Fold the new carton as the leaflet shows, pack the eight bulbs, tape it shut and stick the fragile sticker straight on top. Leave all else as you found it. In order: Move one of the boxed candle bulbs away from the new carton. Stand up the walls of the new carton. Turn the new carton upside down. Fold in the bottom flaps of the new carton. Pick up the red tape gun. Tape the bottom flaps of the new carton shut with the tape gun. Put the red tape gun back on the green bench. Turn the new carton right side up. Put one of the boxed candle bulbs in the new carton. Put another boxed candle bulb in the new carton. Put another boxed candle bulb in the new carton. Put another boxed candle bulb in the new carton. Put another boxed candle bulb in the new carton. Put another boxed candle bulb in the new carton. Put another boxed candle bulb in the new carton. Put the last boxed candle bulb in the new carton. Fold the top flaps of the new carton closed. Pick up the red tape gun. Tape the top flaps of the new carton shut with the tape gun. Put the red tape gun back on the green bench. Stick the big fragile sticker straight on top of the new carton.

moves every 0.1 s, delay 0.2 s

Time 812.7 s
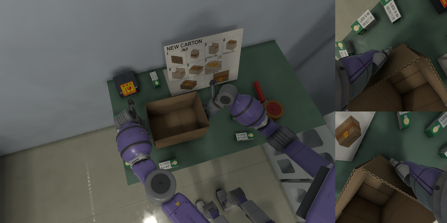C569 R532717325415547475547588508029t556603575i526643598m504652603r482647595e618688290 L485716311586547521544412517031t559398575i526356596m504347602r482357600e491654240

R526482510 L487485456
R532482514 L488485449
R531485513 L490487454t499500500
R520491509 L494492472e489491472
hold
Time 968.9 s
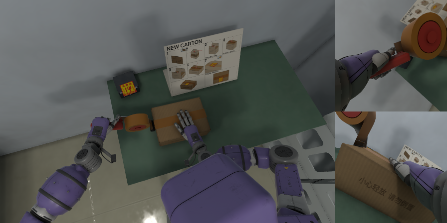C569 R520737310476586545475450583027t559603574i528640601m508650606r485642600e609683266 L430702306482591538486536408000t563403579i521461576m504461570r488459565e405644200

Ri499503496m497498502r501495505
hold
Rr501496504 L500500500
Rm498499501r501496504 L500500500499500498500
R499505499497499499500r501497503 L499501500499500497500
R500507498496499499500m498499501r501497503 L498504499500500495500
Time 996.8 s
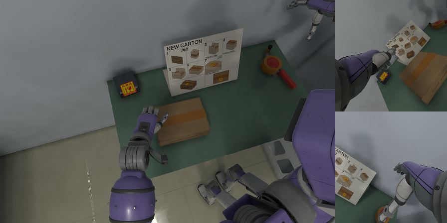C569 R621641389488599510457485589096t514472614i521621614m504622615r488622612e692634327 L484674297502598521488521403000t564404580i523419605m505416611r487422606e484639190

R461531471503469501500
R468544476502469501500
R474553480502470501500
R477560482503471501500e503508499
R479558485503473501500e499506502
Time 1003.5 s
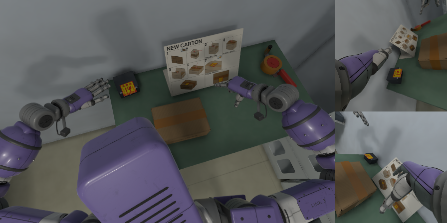C569 R558674330485598515432479570072t515488623i515606624m506544574r490540567e622640245 L424674319512598517443521420029t556396574i526357597m504347602r482355597e373639226

B501513491
B501510493
B501507495
B500504497
hold
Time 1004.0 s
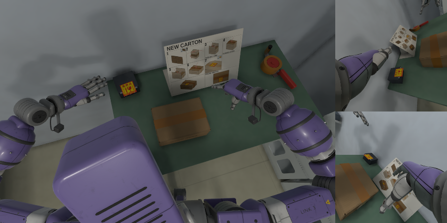C569 R555674328486598515434479572072t515488623i515606624m506544574r490540567e616640241 L421674321513598517440521422029t556396574i526357597m504347602r482355597e367639230

R501500500
hold
hold
hold
hold
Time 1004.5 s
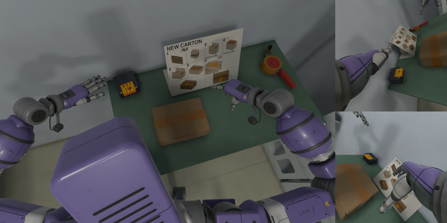C569 R555674328486598515434479572072t515488623i515606624m506544574r490540567e616640241 L421674322513598517440521423029t556396574i526357597m504347602r482355597e367639230

hold
R490481502504492493500t500504501i500498501 L501506506499499501500
R477464504509483486500t500509501i500493502 L502512511497498502500
R464469506511479483500t500514501i500489502 L502515514496497502500
R454485508511478482500t500512501i500488501 L502516515496497502500
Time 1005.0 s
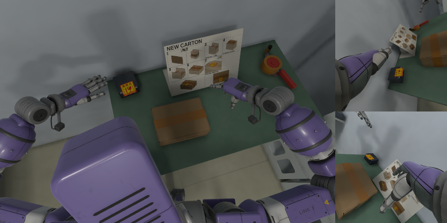C569 R551667329493598520425482563067t515491624i515603625m506544574r490540567e615638246 L421676324511598515441519421029t556396574i526357597m504347602r482355597e368639233

R445496510511478481500i500494499e477486546 L502515514497497502500
R439499511512478481500e470486550 L503514514497497502500
R435500511512477482500t500502498i500495499e463486551 L502515514497497502500
R434502512512477482500t500507499i500490500e456485550 L502516514497497502500
R434501512512478482500t500509500i500489500e450484547 L502515514497497502500
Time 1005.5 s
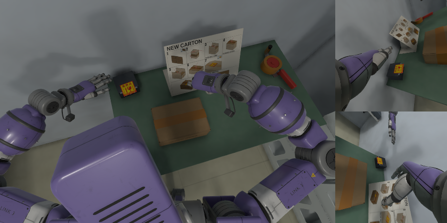C569 R524663334512590541403501526047t515504625i515589626m506544574r490540567e601632269 L422684331507599509445511417029t556396574i526357597m504347602r482355597e370639242

R434502512512478482500t500510500i500489500e446486543 L503515514496497502500
R435502512512477482500t500510500i500488500e443486537 L502515514496497502500
R436501512512477482500t500509500i500495500e439485531 L502515513497497502500
R436501511512477482500t500509500i500494500 L502514513497497502500
R436502511512477482500t500504499i500492498r500500499 L503515514497497502500
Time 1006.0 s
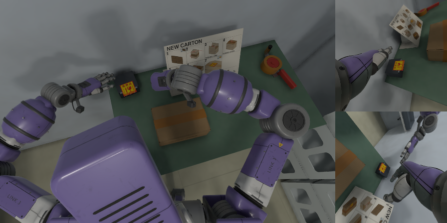C569 R490663341518574565406532490024t515518625i515572626m506544574r490540567e573624290 L423692338503600502449504414029t556396574i526357597m504347602r482355597e374640251

R442508511512478482500t500500499i500497500 L502515514497497502500
R449514510512478482500t500502499i500497499 L503515514497497503500
R460525507512478482500t500512498i501490498m500500498r500500498e457504505 L503515514497497503500
R471536505512477482500t500500501i500501500m501500500r500500501e467510504 L503515514497497502500
R484549503512477482500t500501500i500499500r500500501e479517504 L502515514497497502500
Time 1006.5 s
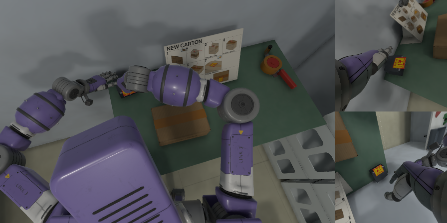C569 R462668347509553584431564467014t515525623i516565624m506544574r490541565e543622297 L424700345499600496454496411029t556396574i526357597m504347602r482355597e379641260

R494558501512478483500t500495501i499507501m500500501e489522504 L502515514497497502500
R500564500512477482500e491525504 L503514514497497502500
R502566499511478482500e492527503 L503515513497497502500
R503568499511478482500e490529502 L502515514497497502500
R503564500512478482500e492535501 L502514514497497502500
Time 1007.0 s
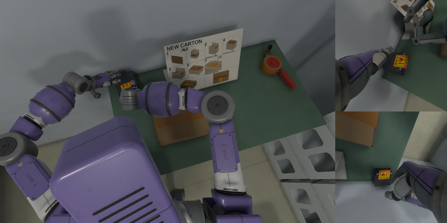C569 R457697348486534593471588463017t515524624i515569625m506544574r490541566e535634298 L425708352497599490459489409029t556396574i526357597m504347602r482355597e386643269

R503568500512477481500e494548499 L502516514496497503500
R502561500510479483500e499553496 L502514513497497502500
R502539500507487489500e502537495 L502508509
R502515499 L501503503500500501500
hold
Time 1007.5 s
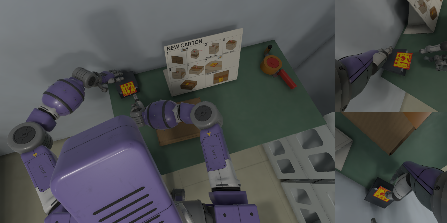C569 R457727348462524589509597477017t515524624i515569625m506544574r490541566e532655297 L426715358494599484464483408029t556396574i526357597m504347602r482355597e393646276

L500500499500500500500
R500500502 L500503500
R496504510503500501500 L500514499
R492508518506500503500 L501525498
R491509521507500503500e491520495 L501531498
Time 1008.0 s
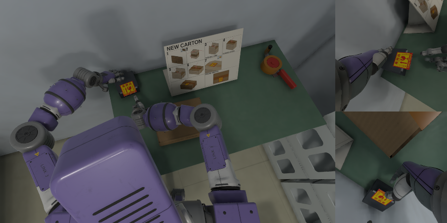C569 R456728350461522590509597480017t515524624i515569625m506544574r490541566e531657297 L426717358494599484464483408030t556396574i526357597m504347602r482355597e394647277

R492507520506500503500e493521494 L500528499e505510503
R494504516e494517494 L500522499
R494500512e494511495 L500516499
R495500510e494507497 L500515499
R496501510e494506497 L500514499
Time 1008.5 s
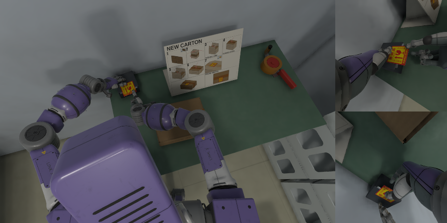C569 R452730359461514591505599487017t515524624i515569625m506544574r490541566e527665294 L426729357494599484464483408030t556396574i526357597m504346601r482355597e396652278

R498501507e496504498 L500512499
Re499502499
Lm500504505r500500499
R500500502t500503500i500499500 Lm500505506
Rt500505500i500497500 Li501500500m500506507r499500500
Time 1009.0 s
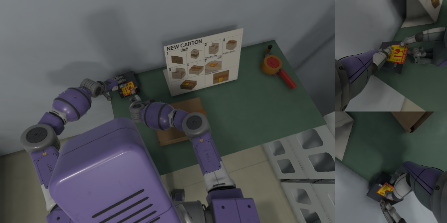C569 R451730361461514591505599487017t515524624i515569625m506544574r490541566e526667293 L426731357495599488464488408031t556396574i526357597m504343597r483355597e395654277

Lr500500501
Rt500504500i500497500 Li501500499m500506507
Rt500504500i500497500 Lm500506508
Ri500497500 Lm500507508r500500499
Rt500503500i500496500 Lm500508509r500502502
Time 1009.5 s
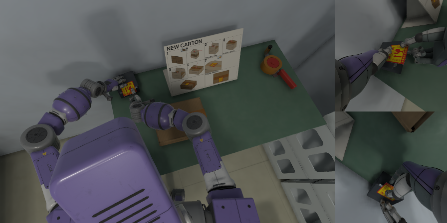C569 R451730361461514591505599487009t515530624i516566625m506544574r490541566e526667293 L426731358495599489464488408031t556396574i527357597m504344598r482355597e395654277

Rt500504500 Li499500500m500509510r500501500
Ri500496500 Lm500509510
Rt499504500i500496500 Li500500501m500509510
Rt499504500i500496500 Lm500510511r500499500
Ri500496500
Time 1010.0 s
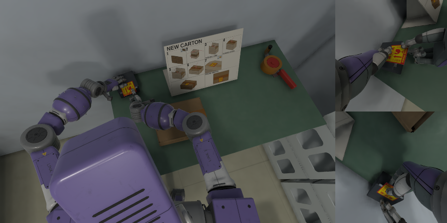C569 R451730361461514591505599487002t515535624i516560625m506544574r490541566e526667293 L427731358496599489464488408031t556396574i527357596m504344599r482356598e395654277

Rt500504500i500496500 Lm500511512
Rt500504500i500496500 Lr500500499
Rt500504500i500496500 Lm500511512r500499498
Rt500503500i500495500
Rt501505498i501496498 Lm501512512r500499498
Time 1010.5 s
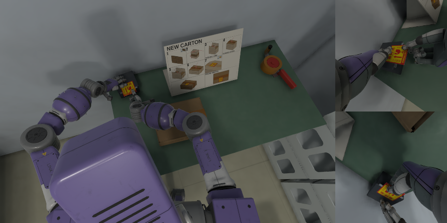C569 R451730361461514591505599487000t515541624i516555626m506544574r490541566e526667293 L427731358496599489464488408030t556396574i527357597m504345600r482356599e395654277

Rt502515494i503485493m500500498r500500498 Lm501511511r500498497
Rt503524489i505477488m500500497r500500497 Lm501511511r500498497
Rt503526487i505475486m500500497 Lm501512511r500498497
Ri505475487m500500497r500500497 Lm500512512
Rm500500497r500500497
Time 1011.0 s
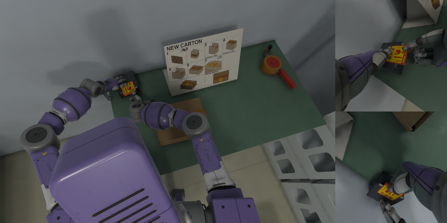C569 R451730361461514591505599487000t515543624i517553625m506544571r490541564e526667293 L427731358496599490464489408030t556396574i527357597m504346601r483357600e395654277

R500499500m500500497 Lr499497496
R500496500m500500497r500500497e504501501 Lr499497495
R500494501e505503500 Lr499497495
R500493502t504524488m500500497r500501497e504503500 Lr500497494
R499492502e503501500
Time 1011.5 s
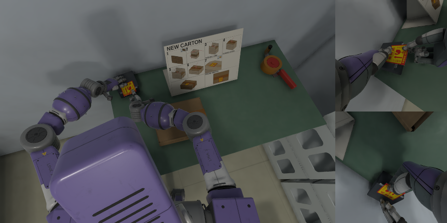C569 R451729361461514591505599487000t514544623i516553625m506544567r490541559e526668293 L427731358496599490464489408030t556396574i527357597m504346601r482357600e395654277

R500493502m500500497r500501498e503502500 Lr500497497
R500498502e502505498 Lm501512512
R501503502e502508497
R501506501t506525488m500501499r500501499e501510496 Lm500512512r500499498
R501511499e500512495 L499509497r500500499
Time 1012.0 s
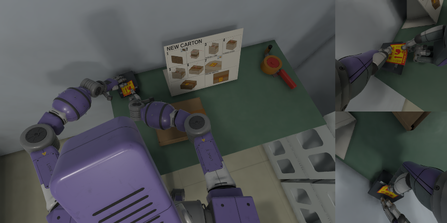C569 R451727362461514591505599487000t513544623i517552625m506544564r490542557e527670293 L427731358496599489464489408030t556396574i527357597m504346601r482354597e395654277

R500510500e500511495 Lm501513513r500501501
R500511499e500511496 Lr500501501
R501507498
R502504496
R503502495
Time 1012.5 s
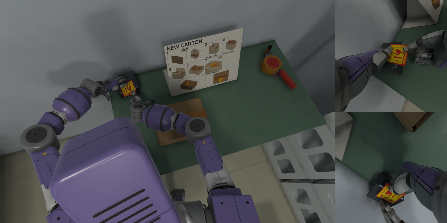C569 R451731361461513591505599488000t514544623i517552625m506545563r490543556e528675291 L427731358496599490464489407030t556396574i527357597m504346601r482355597e395654277

R501500495
R501499498t507525488
hold
hold
R499501501 Lm498512512
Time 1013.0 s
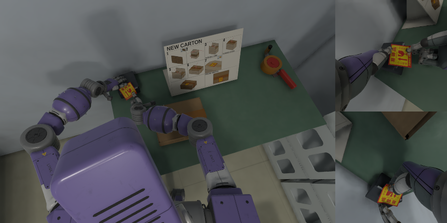C569 R452731359461514591505599487000t513544623i517552625m506545563r490543556e530675291 L427731358496599490463489408029t556396574i527357597m506347603r482355597e395654277

Lm497512511
Lm496511511
R499502502 Lm495511510
hold
R499502502t508525488i505476487 Lm494510509
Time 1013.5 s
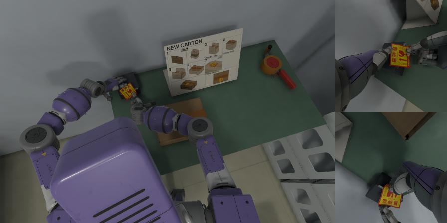C569 R452731359461514591505599487000t513544623i517552625m506545563r490543556e530675291 L427731358496599490463489408029t556396574i527357597m508348604r482355597e395654276

Lm493509508
hold
Lm492509509
R500501500 Lm491510509
R502499495 Lm491509509
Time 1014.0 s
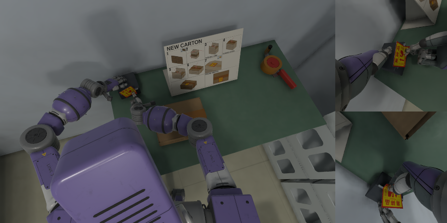C569 R452731359461514591505599487000t513544623i517552625m506545563r490543556e529675291 L427731358496599490462489408029t556396574i527357597m507348603r482355597e395654276

R505496490t509524488 Lm490509508
R506491487
R506487485 Lm489508508
R506484484 Lm489509508
R505488489 Lm489508508
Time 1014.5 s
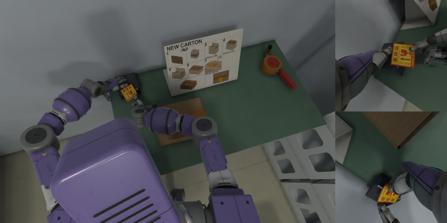C569 R455727353461514591505599487000t514544623i517552625m506545563r490543556e535674292 L427731358496599490462489408029t556396574i527357597m507348603r482355597e394654276

R503494496 Lm490507507
R500500500 Lm490507507
hold
hold
R500480502 L496499499
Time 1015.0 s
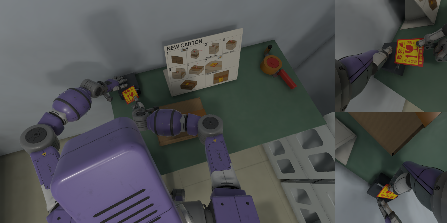C569 R456724349461514591505599487000t514544623i517552625m506545563r490543556e539673293 L427731358496599490462489408030t556396574i527357597m504346602r482355597e395654276

R502458501499501501500 L496489499
R507443502496508505500t510525488 L497479500
R512439500492516509500 L500471498m495506505
R515439499490521512500 L506464495m505496496
R517440499489523513500 L512464491499499501500m508493493
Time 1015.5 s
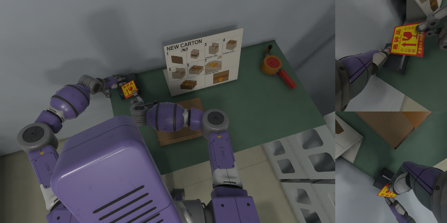C569 R459703350470517594497598481000t514544623i517552625m506545563r490543556e542663296 L427723357494599485463484408026t556396574i527357597m495355610r482355597e394650276

R518442499488524514500 L525474483500498500500m509493493e494480496
R519448499488524514500 L537489474500497500500m505496496
R519457499489525513500 L544497470500497500500
R520464499489525513500 L545499469500496499500
R519472498489525513500 L544499469500496499500
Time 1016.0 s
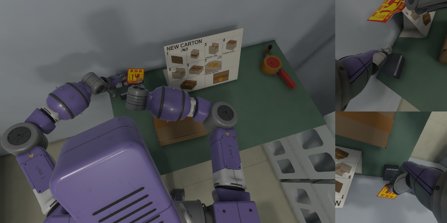C569 R470676349504533594464588470000t514544623i517552625m506545563r490543556e543652298 L441712348494599485467484407030t556396574i527357597m504347602r482355597e391642275

R519478498489525513500e501488501 L544499469501497499500
R519485498489525513500e505483501 L545498469501497500500
R519490498489525513500e508485501 L545498469500496500500
R519498497488525512500e511488500 L544499470500496499500e519499515
R519503497488525512500e512494499 L545499469501497499500e523499516
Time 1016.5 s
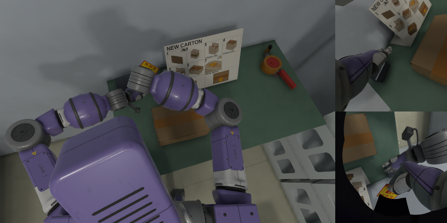C569 R481666347532555577433570477000t514544623i517552625m506545563r490543556e545645299 L464711332495599487473486405030t556396574i527357597m504347602r482355597e396641278

R519509496489525511500 L544498470501497500500
R519517496488526512500 L545499469500497500500
R519527496488525511500 L544499470500497499500
R520534497488525511500 L545498469501497499500e539503518
R519544496488525511500t511525488i505477488 L544498469501496500500e543502517
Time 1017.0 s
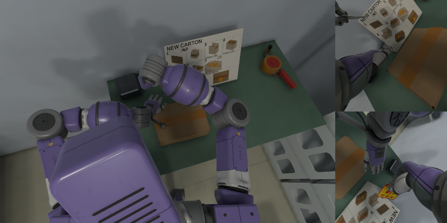C569 R491673344546577544414552500000t514544623i517552625m506545563r490543556e551648298 L487710316497599488479488403030t556396574i527357597m504347602r482355597e410642287

R519552496488524510500 L544499469500496500500e546503515
R519558495488524509500 L544499470500497500500e549505512
R517558495489522509500 L542499471501497500500e548505509
R511536497494514506500 L526498482
L511499492
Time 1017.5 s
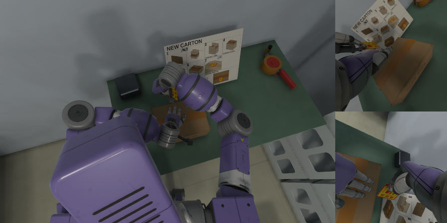C569 R501700340542590506412539528000t515544623i517552625m506545563r490543556e560665293 L510709301498599490485490402030t556396574i527357597m504347602r482355597e434644295

R499501500500500500500
hold
hold
hold
L500501500
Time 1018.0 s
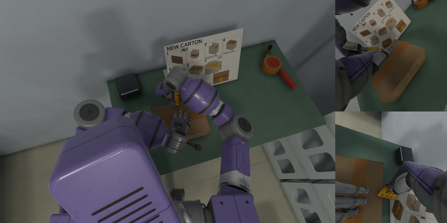C569 R502704340541591502413538531000t515544623i517552625m506545563r490543556e561667292 L513709299498599490486490402030t556396574i527357597m504347602r482355597e437644295

R501499499
L500501501
hold
hold
hold
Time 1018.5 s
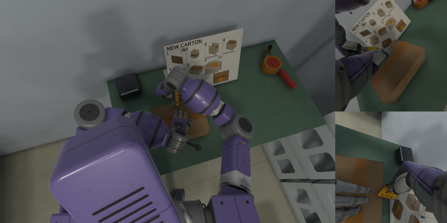C569 R502703340541591502413538531000t515544623i517552625m506545563r490543556e562667292 L513709299498599490485490402030t556396574i527357597m504347602r482355597e437644295

B500499501
B498495504
B495489510
L501500499 B492483516
L502500499500500500500 B490477522
B487471526
L501500500 B486467530
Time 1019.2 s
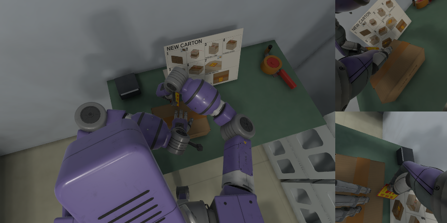C569 R503703338541591503412538528000t515544623i517552625m506545563r490543556e565667292 L515709298499599490489490401030t556396574i527357597m504347602r482355597e440645290

B485464532
B485462534
B484462534
B485465532
Rt512525487 B486467530
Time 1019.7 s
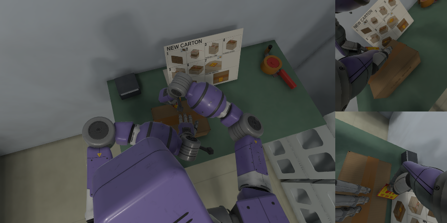C569 R506703332540591508409538518000t515544623i517552625m506545563r490543556e573667293 L523709293500599490500490401030t556396574i527357597m504347602r482355597e449645277

B488470528
B489475523
B491481518
B494487512
B498494506
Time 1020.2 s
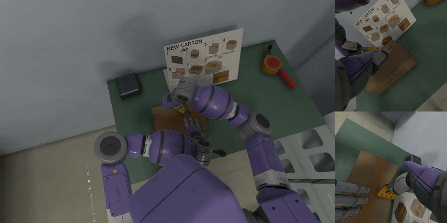C569 R510703327539591512408538509000t515544623i517552625m506545563r490543556e580667295 L530710290501599490510490401030t556396574i527357597m504347602r482355597e458645267

hold
hold
hold
hold
hold
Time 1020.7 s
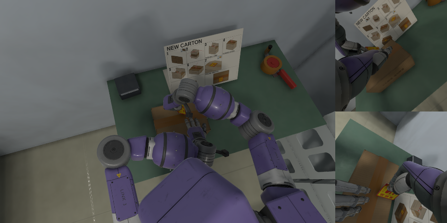C569 R510703326539591513408538507000t515544623i517552625m506545563r490543556e580667295 L530710290501599490511490401030t556396574i527357597m504347602r482355597e458645266

hold
hold
R502511501499499499500
R503521502498498499500
R500523501
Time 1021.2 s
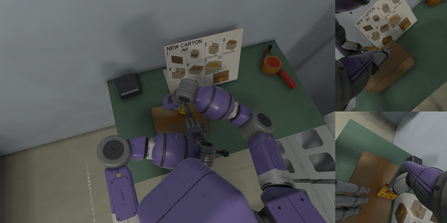C569 R510705326539591512408539507000t515544623i517552625m506545563r490543556e580667295 L531709290501599490511490401030t556396574i527357597m504347602r482355597e458645266

R495517500
R492514498
R492514498
R493515498
R495515499
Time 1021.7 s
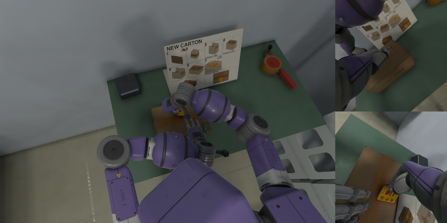C569 R508714326539591512408539505000t515544623i517552625m506545563r490543556e578671294 L531709290501599490511490401030t556396574i527357597m504347602r482355597e458645266

R497510499
hold
hold
hold
R502498500500496500500
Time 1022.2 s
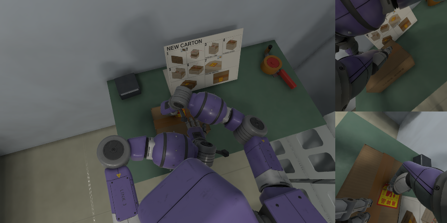C569 R507718326539591512408539505000t515544623i517553625m506545563r490543556e577673293 L531710290501599490511490401030t556396574i527357597m504347602r482355597e459645266

R504497501500494500500 L499501502
R504498501500495500500 L496509512
L492517524
L490522530
L490522530
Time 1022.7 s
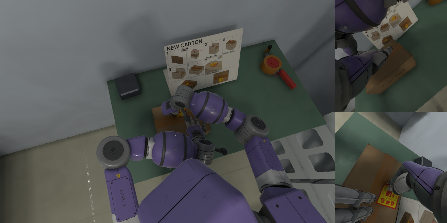C569 R508718326538591514408539499000t516544623i517553625m506545563r490543556e578673293 L529713294501599490511490401030t556396574i527357597m504347602r482355597e458646266

L492519522e499508499
L494517514e500506499
L497516506
L500516500
L501516497500499500500
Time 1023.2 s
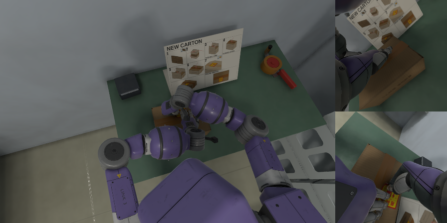C569 R508718326539591514408539499000t516544623i517553625m506545563r490543556e578673293 L525723305501599490511490401030t556396574i527357597m504346602r482355597e457651265

L501515496
Rt510524488 L501513497
hold
L499508498
L499508498i500502502m500506508r501503504
